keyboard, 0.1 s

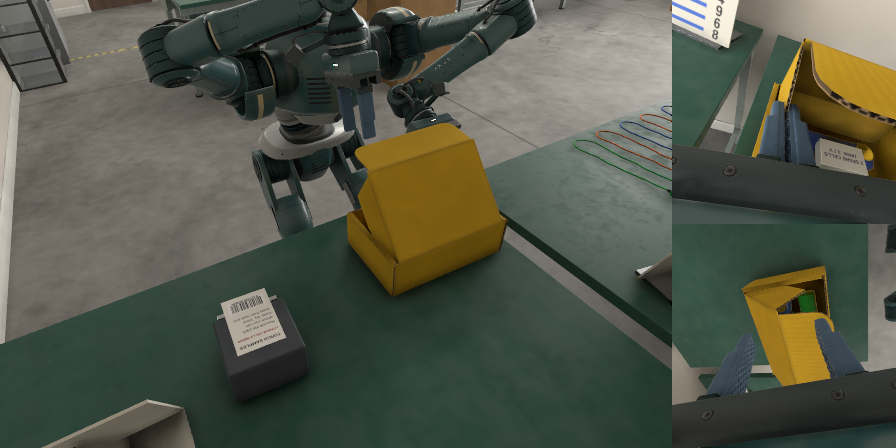R 21 358 687, 12 97 -21, -44 24 87, 59. L 229 497 783, 47 29 -83, -86 -7 -51, 2. Base. Camera 1441, -3 64 77, 100 5 0

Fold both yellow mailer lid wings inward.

R> d21 f7 w7 i3 j2 L> x2
